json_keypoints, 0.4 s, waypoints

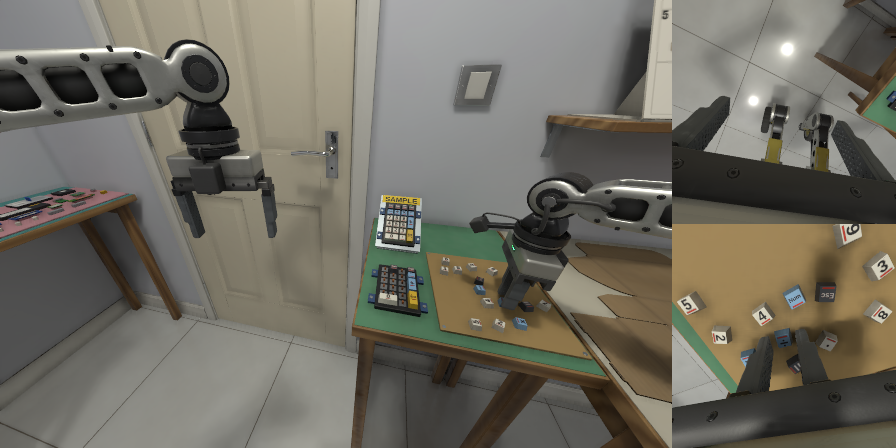R 443 -333 24, 0 0 -100, 92 -40 0, 26. L 447 164 172, 0 0 -100, 0 -100 0, 110. Base. Camera 131 0 355, 88 0 -48, 0 -100 0
{"right": {"points": [442.6, -333.2, 143.6, 421.9, -324.2, 23.5, 464.0, -342.7, 23.6]}, "left": {"points": [447.5, 164.0, 292.2, 447.5, 98.9, 172.2, 447.4, 228.9, 172.1]}, "base": [0.0, 0.0, 0.000]}

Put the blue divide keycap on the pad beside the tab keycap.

{"right": {"points": [442.6, -333.2, 136.6, 422.0, -323.9, 16.6, 464.0, -342.6, 16.7]}, "left": {"points": [447.5, 164.0, 292.1, 447.5, 98.9, 172.2, 447.4, 228.9, 172.0]}, "base": [0.1, 0.1, 0.000]}
